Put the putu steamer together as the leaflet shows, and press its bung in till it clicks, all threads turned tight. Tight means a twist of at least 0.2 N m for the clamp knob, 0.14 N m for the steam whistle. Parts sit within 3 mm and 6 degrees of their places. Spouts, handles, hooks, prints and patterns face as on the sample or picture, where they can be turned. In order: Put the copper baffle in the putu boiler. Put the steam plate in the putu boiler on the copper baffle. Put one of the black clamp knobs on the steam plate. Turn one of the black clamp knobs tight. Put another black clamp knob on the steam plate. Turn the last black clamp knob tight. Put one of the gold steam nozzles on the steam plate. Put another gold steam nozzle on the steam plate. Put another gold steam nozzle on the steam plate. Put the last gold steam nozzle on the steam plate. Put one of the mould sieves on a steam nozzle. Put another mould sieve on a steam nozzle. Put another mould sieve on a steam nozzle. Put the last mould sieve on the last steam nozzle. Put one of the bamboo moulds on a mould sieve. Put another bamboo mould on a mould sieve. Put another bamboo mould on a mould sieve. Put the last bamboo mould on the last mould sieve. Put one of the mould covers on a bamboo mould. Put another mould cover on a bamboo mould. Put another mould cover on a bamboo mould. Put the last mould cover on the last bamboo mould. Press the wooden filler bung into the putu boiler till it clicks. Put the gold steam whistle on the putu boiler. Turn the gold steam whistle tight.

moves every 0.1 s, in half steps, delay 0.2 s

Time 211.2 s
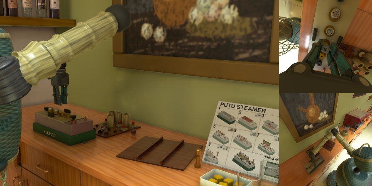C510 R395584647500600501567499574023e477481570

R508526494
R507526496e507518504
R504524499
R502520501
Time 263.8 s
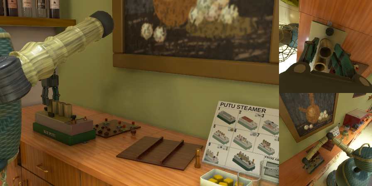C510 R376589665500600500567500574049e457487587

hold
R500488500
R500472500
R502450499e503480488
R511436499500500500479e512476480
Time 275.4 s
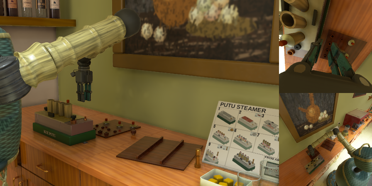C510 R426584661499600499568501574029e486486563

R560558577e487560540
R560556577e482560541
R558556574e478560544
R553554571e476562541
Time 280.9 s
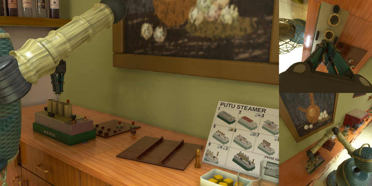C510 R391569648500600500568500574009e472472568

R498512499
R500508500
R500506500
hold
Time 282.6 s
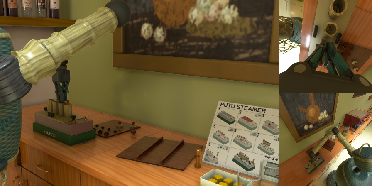C510 R397580646500600500568500574009e477477568

hold
R500502500500500500515
hold
hold
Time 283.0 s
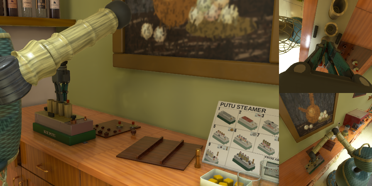C510 R397580646500600500568500574009e477478568

hold
hold
hold
R500488500
R502472501
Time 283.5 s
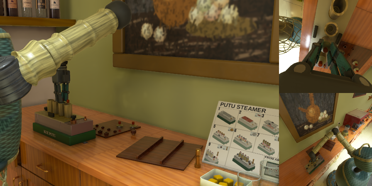C510 R397580646500600500568500574024e477478568

R507450504
R519442507500500500504e508480477
R550472520e522504479
R582512533e533528484
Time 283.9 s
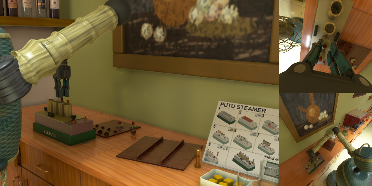C510 R398574646500600500567500574024e477474566

R595540539e536540489
R593548540e533544495
R587548537e528544497
R587548537e524540496
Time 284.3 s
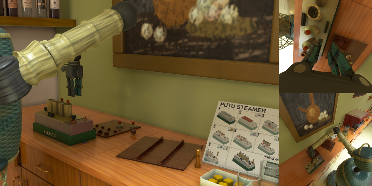C510 R413574652500600500568500574028e483479562

R591552538e523546498
R591550538e521546500
R590550535e518544501
R587548537e516546502
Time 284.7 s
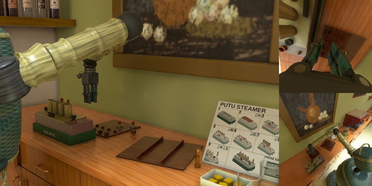C510 R435586662500600499567501574028e489489562

R587550537e513548504
R591552538e510550507
R589548537
R582546535
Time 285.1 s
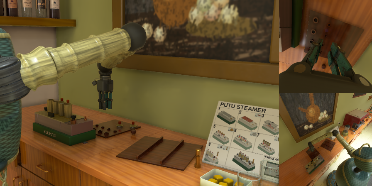C510 R454597670500600499567501574028e493500563

R559544527
R537538516502498499500e502534507
R515530506
R503522503
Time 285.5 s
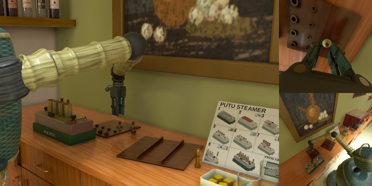C510 R470607677500600499567501574028e493509566

R498516501
R498512501
R498508499
hold
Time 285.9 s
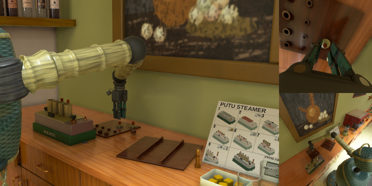C510 R471611678500600500567500574028e493513567

R500500500
hold
hold
R499508498500502500500
R499516498
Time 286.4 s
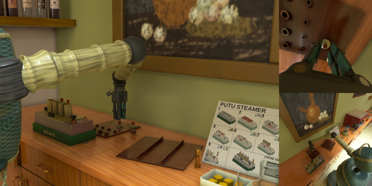C510 R471612678500600500567500574028e493513567

R501524498
R500526500e501520502
R500524500
R500518500
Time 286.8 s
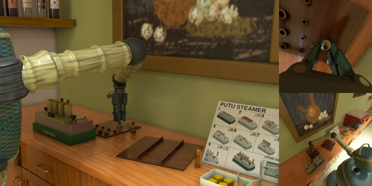C510 R471616677500600500567500574028e493515567

R500508500
hold
R500500500500500500479
hold
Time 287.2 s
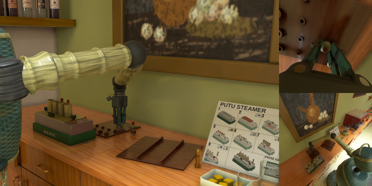C510 R471620677500600500567500574028e493518568

hold
hold
hold
hold
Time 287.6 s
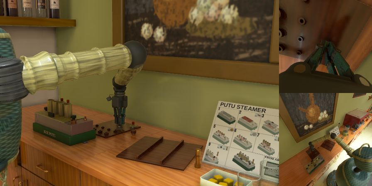C510 R471620677500600500567500574009e493518568

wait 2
R498486499
R496472499
R482456497
R461446491e500466492
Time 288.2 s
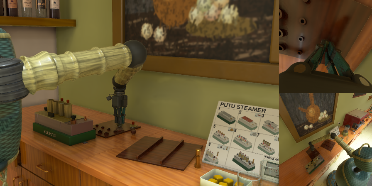C510 R471618678500600500567500574009e493517567

R435442488e495458495
R414446482e487452503
R403450482e482452505
R403450482e481458507
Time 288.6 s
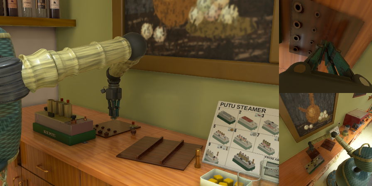C510 R461607675500600501567500574009e493509566

R405450482e479460509
R405450482e476458510
R403452482e474460511
R403450482e469458514
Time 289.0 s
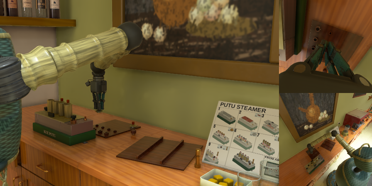C510 R440596671500600501567499574009e488499567

R403450482e469464514
R405450482e467462516
R405450482e462462517
R405450482e460462518
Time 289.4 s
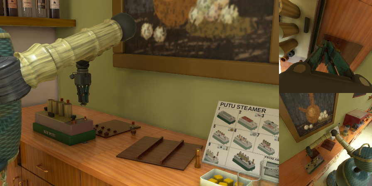C510 R419585666500600500567499574009e482490570

R403452482e460466518
R405450482e458466517
R409452483e456468517
R415458485e458470515
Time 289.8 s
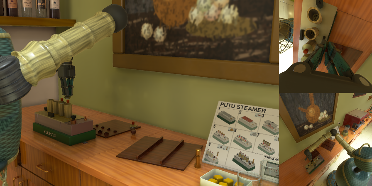C510 R398574662500600500567500574009e473481573

R437480489e469484516
R461502491e480496513
R482516497e491506510
R496518499e498510508
